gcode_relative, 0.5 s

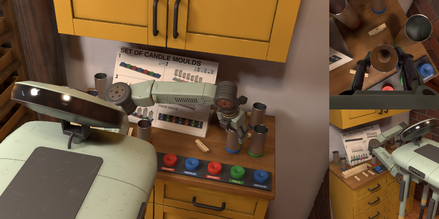R 652 -377 95, 37 -22 -90, -51 -86 0, 54. Camera -478 -339 1017, 78 16 -60, 22 -97 3

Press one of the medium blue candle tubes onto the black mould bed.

G91 G1 X-62.0 Y-45.1 Z43.3 A-0.1 B0.7 C-13.4 S41.0
